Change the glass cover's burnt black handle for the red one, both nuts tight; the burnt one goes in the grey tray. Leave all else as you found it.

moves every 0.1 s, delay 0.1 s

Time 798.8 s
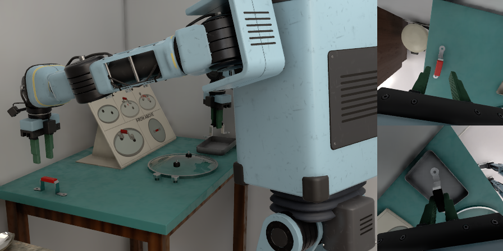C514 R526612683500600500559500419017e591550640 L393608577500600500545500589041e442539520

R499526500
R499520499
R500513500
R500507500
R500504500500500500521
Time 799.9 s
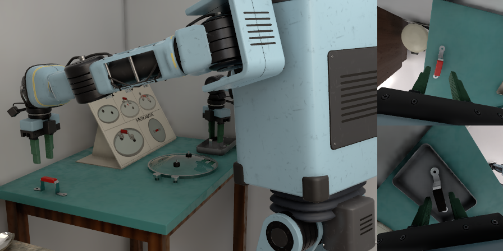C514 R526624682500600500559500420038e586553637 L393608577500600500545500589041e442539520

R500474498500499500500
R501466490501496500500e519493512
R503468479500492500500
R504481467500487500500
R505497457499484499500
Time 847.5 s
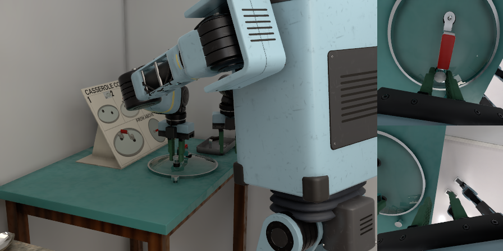C514 R532614616500600500600500495038e607565636 L489623621500600500584500445023e468550549

L500500500500538501500
L499500500501518500510
L499500500501487500508
L500500500500459500500e501502499
L501500500499447500500
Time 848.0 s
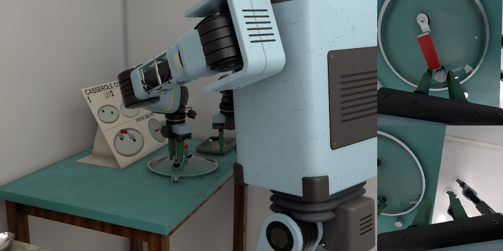C514 R532614616500600500600500495038e607565636 L489623621500600500567500425031e467549549

L500500500500445500500
L500501500500444499500
L500500500500447499500e501505498
L500500500500462500500
L500500500500482500487
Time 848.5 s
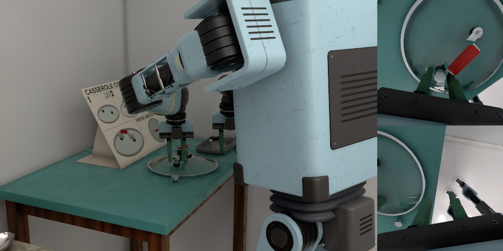C514 R532614616500600500600500495038e607565636 L489623621500600500599500515031e468552548

L500500500500513500500
L500500500500541500500
L500500500500553501500
L500500500500555501492e497491503
L500500500500556501500
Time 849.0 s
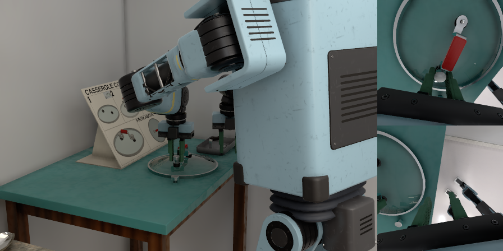C514 R532614616500600500600500495038e607565636 L489623621500600500594500465023e468551548

L500500500500553501500
L500500500501539501500
L500500500501522500500
L500500500500510500500
hold
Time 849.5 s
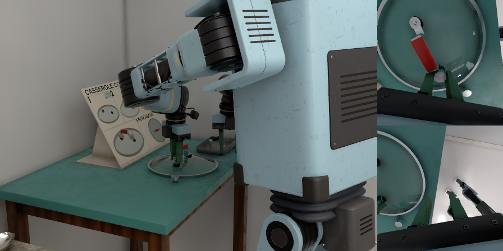C514 R532614616500600500600500495038e607565636 L489623621501600500548500412023e467548549

hold
L500500500500477500510
L500500500500453500508e501503499
L500500500500445500500
L500500500500445500500
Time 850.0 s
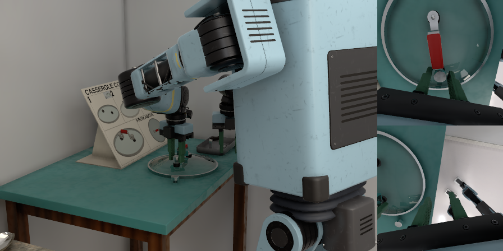C514 R532614616500600500600500495038e607565636 L489623621500600500581500441031e467549549

L500500500500445499500
L500500500500447499500e501505499
L499500500500461500500
L500500500500478500483
L500500500500494500500
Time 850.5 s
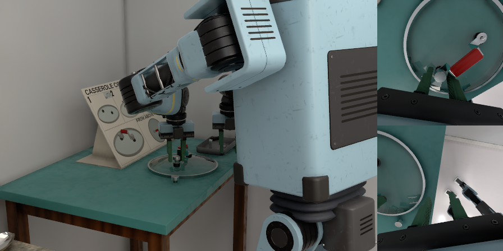C514 R532614616500600500600500495038e607565636 L489623621500600500597500523025e468552548

L500500500500505500500
L500501500500513500500
L500502500500519500500
L500502500500529500500
L500502500500538500500
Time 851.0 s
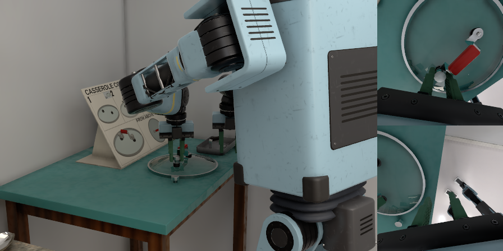C514 R532614616500600500600500495038e607565636 L489623621500600500600500504023e468552548

L500502500500543500500
L500502500500544501500e499493503
L500502500500544501500
L500502500500542501500
L500502500500532500500
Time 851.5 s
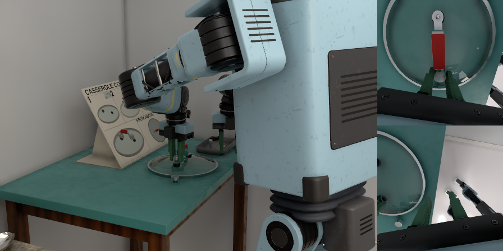C514 R532614616500600500600500495038e607565636 L489623621500600500574500432023e468549549

L500502500500521500500
L499502500500511500500
hold
hold
L500500500500500500500
hold
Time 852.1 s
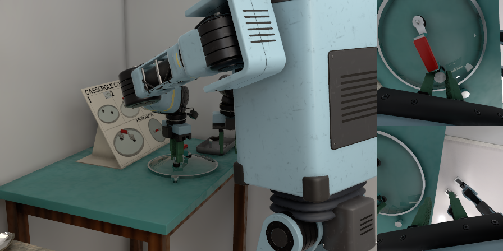C514 R532614616500600500600500495038e607565636 L489623621501600500554499416023e468548550

hold
hold
L500500500500500500510
L500500500500500500509
R500500500
hold
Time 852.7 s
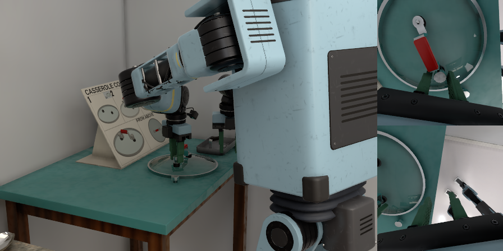C514 R532614616500600500600500495038e607565636 L489623621501600500554499416032e468548549

L500500500
L500490500500501500500
R499500500 L499476500
R491500496 L498462500
R480500489 L496454501
R468500483 L487453504
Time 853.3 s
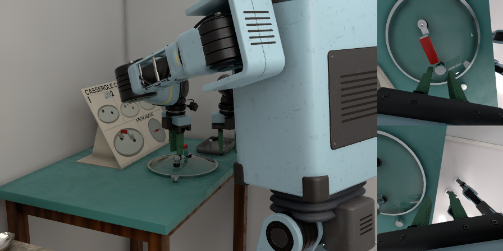C514 R531614615500600500600500495038e605565636 L489614621500600500554500416032e465544549

R460500480 L476457508500501500540
R456500478 L469461510500500500540e494475503
R455500477 L467464511500500500540e496476504
R456500478 L470469510500500500531e499480504
R459500479 L476476508
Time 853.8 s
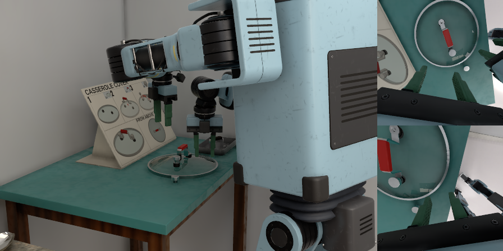C514 R510614605500600500600500495038e583565627 L476590625500600500553500415064e461531550

R464499482 L481481507
R470500485 L486487505
R477500488 L493493503
R483500491 L498497501
R490500496
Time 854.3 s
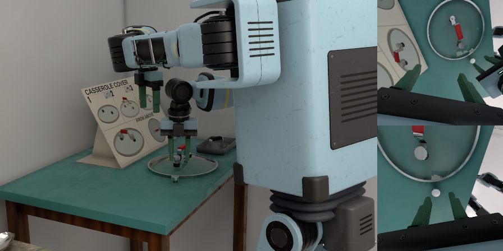C514 R491614596501600500600499495038e565562616 L467581629501600500554500416080e461526552

hold
hold
hold
R500513500
R500527500
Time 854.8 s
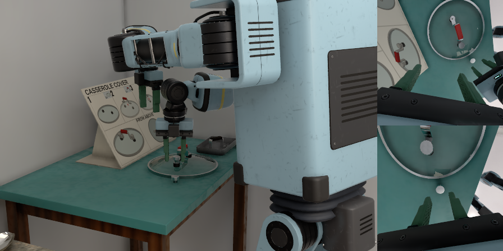C514 R489614595500600500600500495038e563561615 L467581629501600500554500416080e461526552

R500531500
R500528500
R500521500
R501515500
R500507500
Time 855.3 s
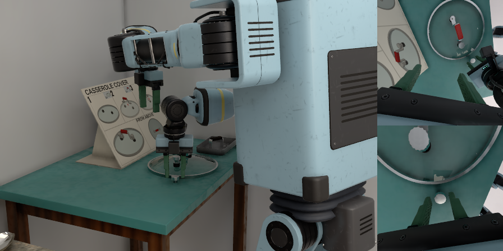C514 R489628595500600500600500495038e564566611 L467581629500600500554500416080e461526552

hold
hold
R500500500500500500474
hold
hold
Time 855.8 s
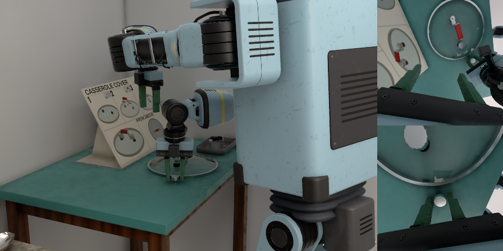C514 R489630595500600500600500495025e564566610 L467581629500600500554500416080e461526552

hold
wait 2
R500496500
R500491500500499500500
R500481500500496500500
R500471500500493500500
